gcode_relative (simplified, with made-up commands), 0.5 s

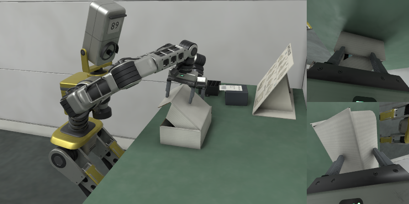R 418 -16 168, -18 0 -98, -98 -2 18, 89. L 437 138 85, 1 -58 -81, 100 2 0, 76. Base. Camera 750 -1189 661, -33 86 -39, 94 34 -4

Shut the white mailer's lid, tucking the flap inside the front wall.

T1 G91 G1 X4.5 Y-0.2 Z-14.8 A0.1 B-16.6 C-0.1 S60.6
